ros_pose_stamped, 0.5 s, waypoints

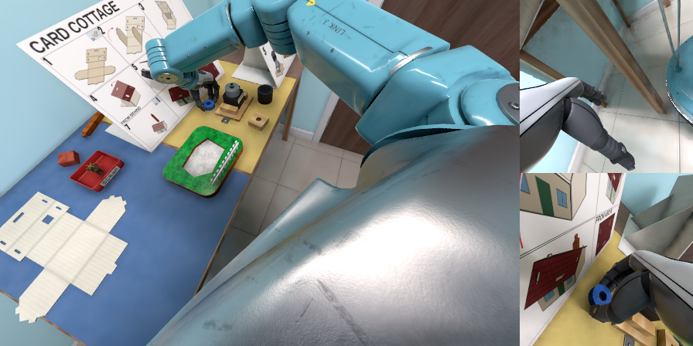R 646 -264 796, 0 0 -100, 34 -94 0, 35, tips 15 19 124, 21 69 125, 4 69 126. L 108 347 508, 0 0 -100, -94 34 0, 96, tips 15 12 123, 21 -106 124, 4 -106 125. Base. Camera 160 -44 1236, 34 -32 -89, -69 -72 0
right_pose: {position: {x: 0.6462, y: -0.2642, z: 0.7965}, orientation: {x: -0.985, y: -0.175, z: 0.001, w: 0.001}}
right_gripper: {position: 0.0351}
right_thumb: {thumb_x: 0.0150, thumb_y: 0.0193, thumb_z: 0.1243}
right_index: {index_x: 0.0211, index_y: 0.0693, index_z: 0.1254}
right_middle: {middle_x: 0.0039, middle_y: 0.0695, middle_z: 0.1257}
left_pose: {position: {x: 0.1083, y: 0.3468, z: 0.5076}, orientation: {x: 0.576, y: -0.818, z: -0.002, w: 0.000}}
left_gripper: {position: 0.0960}
left_thumb: {thumb_x: 0.0152, thumb_y: 0.0120, thumb_z: 0.1231}
left_index: {index_x: 0.0212, index_y: -0.1057, index_z: 0.1242}
left_middle: {middle_x: 0.0041, middle_y: -0.1062, middle_z: 0.1253}
base: {forward: 0.0000, left: 0.0000, turn_left: 0.000}

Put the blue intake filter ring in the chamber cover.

right_pose: {position: {x: 0.6462, y: -0.2642, z: 0.8084}, orientation: {x: -0.985, y: -0.173, z: 0.000, w: 0.001}}
right_gripper: {position: 0.0180}
right_thumb: {thumb_x: 0.0161, thumb_y: 0.0318, thumb_z: 0.1222}
right_index: {index_x: 0.0212, index_y: 0.0624, index_z: 0.1241}
right_middle: {middle_x: 0.0038, middle_y: 0.0645, middle_z: 0.1245}
left_pose: {position: {x: 0.1082, y: 0.3466, z: 0.5074}, orientation: {x: 0.576, y: -0.818, z: -0.002, w: 0.000}}
left_thumb: {thumb_x: 0.0152, thumb_y: 0.0119, thumb_z: 0.1231}
base: {forward: -0.0002, left: -0.0006, turn_left: 0.000}
